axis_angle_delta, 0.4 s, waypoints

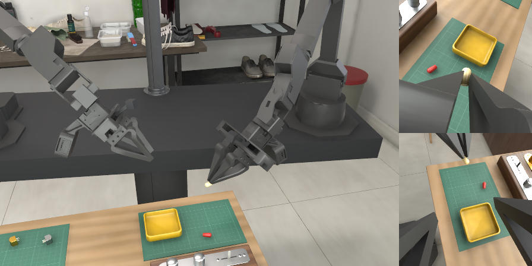R 362 -13 153, 19 67 -71, 96 2 28, 54. L 384 118 97, 28 -67 -69, -92 -38 0, 6. Camera 957 32 538, -86 8 -50, 10 99 -1

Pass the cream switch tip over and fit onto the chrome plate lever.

right position: 1.8 4.0 -2.4; rotation: -0.06 -0.61 0.79 9.6; gripper: 4.9
left position: 0.1 -1.8 1.2; rotation: 0.49 0.11 -0.87 7.7; gripper: 0.0
